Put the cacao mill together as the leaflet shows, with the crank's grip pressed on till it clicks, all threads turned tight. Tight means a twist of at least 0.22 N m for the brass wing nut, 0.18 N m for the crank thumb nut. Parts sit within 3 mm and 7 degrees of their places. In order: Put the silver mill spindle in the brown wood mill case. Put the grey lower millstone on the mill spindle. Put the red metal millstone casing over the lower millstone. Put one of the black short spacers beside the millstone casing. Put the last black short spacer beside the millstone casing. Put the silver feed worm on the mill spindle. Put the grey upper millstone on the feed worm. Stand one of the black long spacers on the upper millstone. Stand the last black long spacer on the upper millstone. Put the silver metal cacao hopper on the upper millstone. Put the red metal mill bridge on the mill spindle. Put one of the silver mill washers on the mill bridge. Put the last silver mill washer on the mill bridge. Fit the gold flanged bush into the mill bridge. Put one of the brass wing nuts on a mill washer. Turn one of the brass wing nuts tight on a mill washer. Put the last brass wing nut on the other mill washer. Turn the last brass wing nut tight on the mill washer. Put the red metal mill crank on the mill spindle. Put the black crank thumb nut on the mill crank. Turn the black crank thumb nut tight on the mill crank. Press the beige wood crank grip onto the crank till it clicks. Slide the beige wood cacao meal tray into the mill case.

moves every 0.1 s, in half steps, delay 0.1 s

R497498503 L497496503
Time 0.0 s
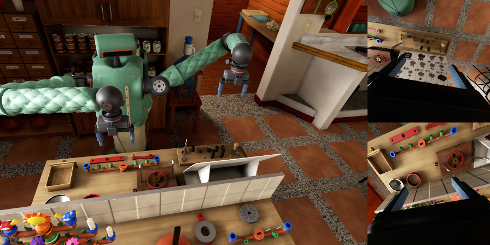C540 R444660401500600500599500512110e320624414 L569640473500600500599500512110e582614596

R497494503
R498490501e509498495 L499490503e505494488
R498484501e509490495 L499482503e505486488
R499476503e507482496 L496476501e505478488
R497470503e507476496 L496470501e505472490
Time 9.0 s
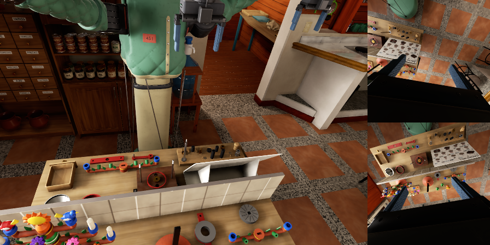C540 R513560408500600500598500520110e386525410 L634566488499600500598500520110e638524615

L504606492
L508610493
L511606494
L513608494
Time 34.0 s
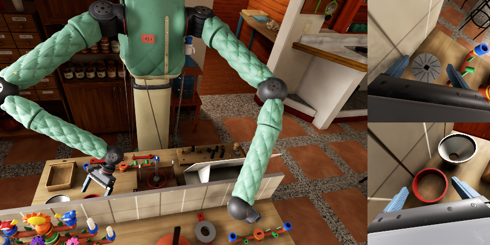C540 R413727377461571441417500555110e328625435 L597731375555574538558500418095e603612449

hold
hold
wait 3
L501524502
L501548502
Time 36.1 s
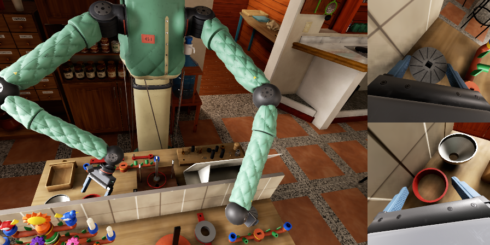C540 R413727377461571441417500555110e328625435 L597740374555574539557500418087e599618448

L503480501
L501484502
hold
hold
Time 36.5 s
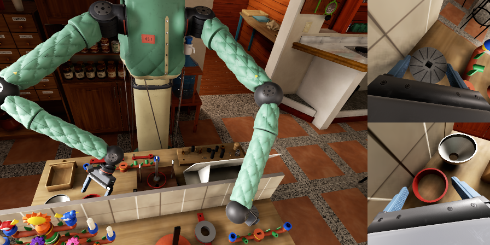C540 R413727377461571441417500556110e328625435 L597737374555574539557500418087e600616448

hold
L501476502
L501456502
L503432501
L501420504e512462498
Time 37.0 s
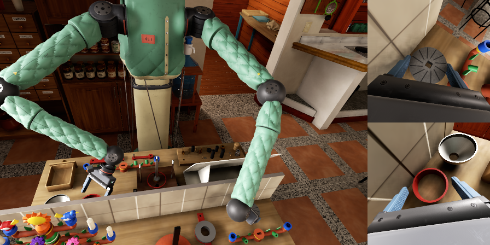C540 R413727377461571441417500555110e328625435 L597730374555574538557500418087e604611449

L501400502e516448499
L501384502e519438500
L501376502e520436502
L503378501e515440501
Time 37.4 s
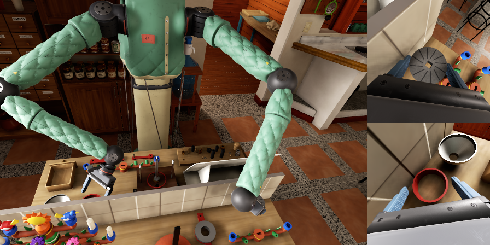C540 R413727377461571441417500556110e328625435 L597709374555575538557500418087e611597451

L501384502e511446501
L495396504500502500500e509452503
L474408510500512500500e504454501
L452416515502522499500
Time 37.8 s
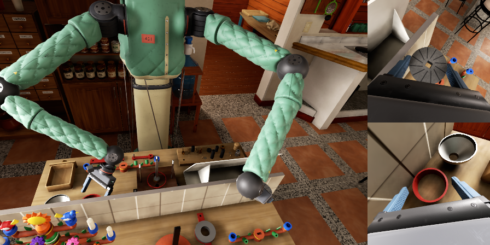C540 R413727377461571441417500556110e328625435 L595687375556575536554500416087e617583454

L431428520502528499500
L417442524500534500500
L400450528500542500500e477466482
L384454533500548500500e466466473
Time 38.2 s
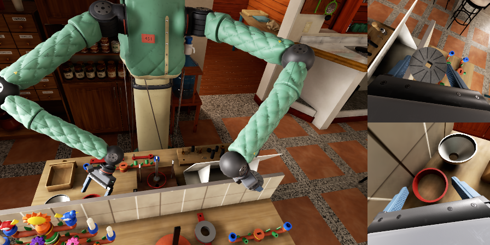C540 R413727377461571441417500556110e328625435 L578675379563575521532500405087e617574454

L377464535502550499500e458472467
L379474535502550499500e456480466
L377484535500550500500e450486463
L374488534500550500500e445490461
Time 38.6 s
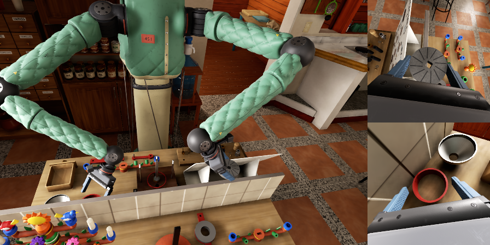C540 R413727377461571441417500556110e328625435 L556670385567574501501500400087e612569450

L372492534500552500500e438496457
L374496534500550500500e433498456
L375500536500550500500e434500458
L371502537501552502500e428502458
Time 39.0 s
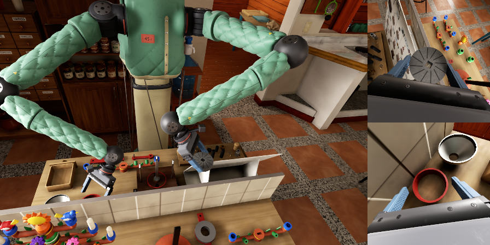C540 R413727377461571441417500556110e328625435 L526669392562574474461500408087e597565440

L369502538501552502500e421500458
L373504536500550500500e422502460
L381506534500548500500e419504463
L395506532500542500500
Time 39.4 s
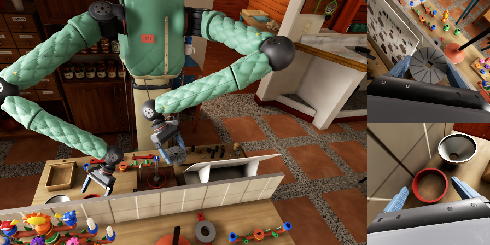C540 R413727377461571441417500555110e328625435 L500671399548574454430500428087e581565432

L419508524498532501500
L443510520498524501500
L466508513500514500500
L478506509500510500500
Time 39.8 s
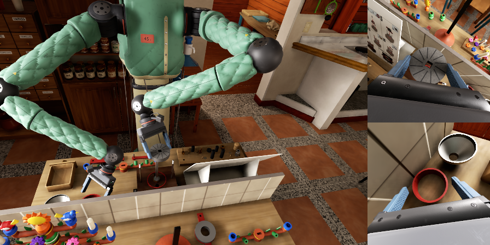C540 R413727377461571441417500555110e328625434 L486673403539574445418500442087e572566429

L487504506
L497504505
hold
hold
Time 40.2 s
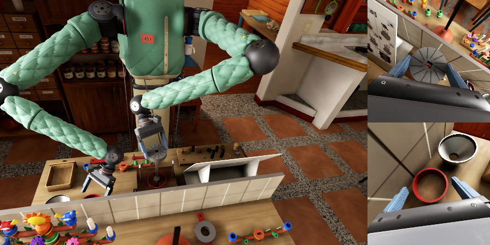C540 R413727377461571441417500555110e328625434 L484675404537574445417500444087e570567428

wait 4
L501496502
hold
hold
hold
L501498502
L502500499
L502504499500502500500
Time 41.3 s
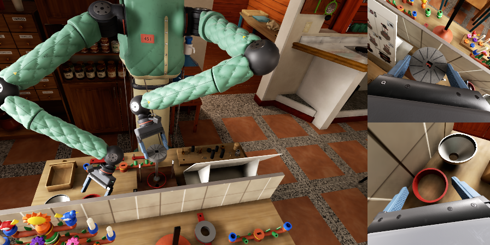C540 R413727377461571441417500555110e328625434 L484675403538574445417500444087e570567428

L503506501
L501506502
L501506502
L501506504
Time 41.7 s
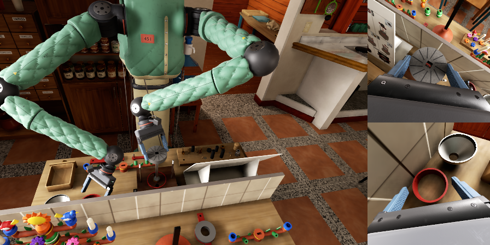C540 R413727377461571441417500556110e328625434 L484677402537574444417500445087e570569428

L502508506
L501508504
L501508504
L501506504
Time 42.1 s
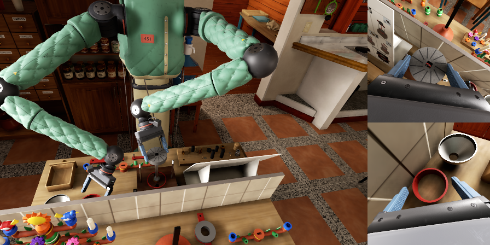C540 R413727377461571441417500555110e328625434 L484679403537574444417500445087e570570428

L501506504
L501506502
L501506502
L501506504
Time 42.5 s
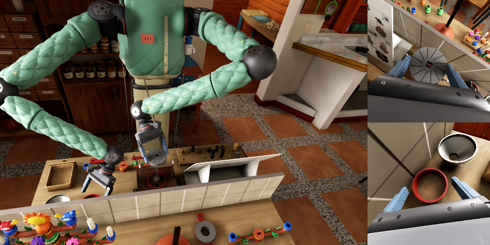C540 R413727377461571441417500555110e328625434 L484682403537574444417500445087e569572427

L501506504
L501508504
L501508504
L501504504
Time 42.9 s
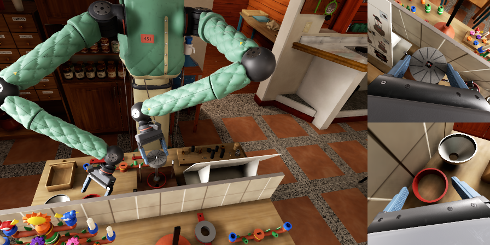C540 R413727377461571441417500555110e328625434 L484684403537574444417500445087e569574427

hold
hold
L501522504
L501550504e485536492
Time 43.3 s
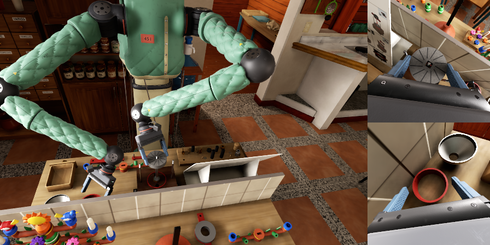C540 R413727377461571441417500555110e328625434 L484685403537574444417500445087e568575427

L501566504
L503564501
L501566504
L501566502
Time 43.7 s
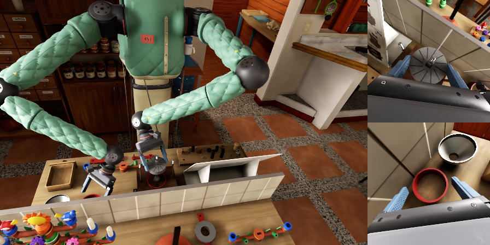C540 R413727377461571441417500555110e328625434 L484699403537574444417500445087e565585426

L501558504
L501548504e500560506
L501526504
L503508503
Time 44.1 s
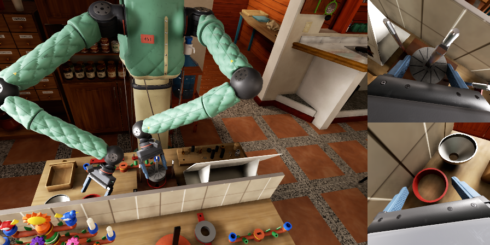C540 R413727377461571441417500555110e328625434 L484712403537574445417500445087e565595427

hold
hold
hold
hold
L501494502
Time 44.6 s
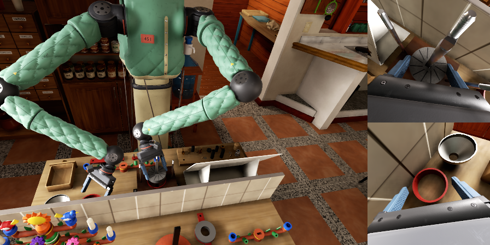C540 R413727377461571441417500555110e328625434 L484712402537574444417500445087e565596427

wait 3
L499498503
L499502503
L501504502
L501506504
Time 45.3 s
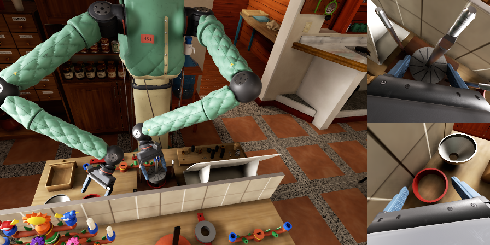C540 R413727377461571441417500555110e328625434 L484713402537574444417500445087e564596427

L501506504
L501506504
L503504501
L503506501
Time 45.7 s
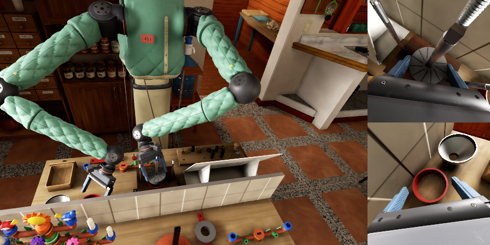C540 R413727377461571441417500555110e328625434 L484715403537574444417500445087e564598427

L501506502
L501506504
L501506504
L501506504e506526506
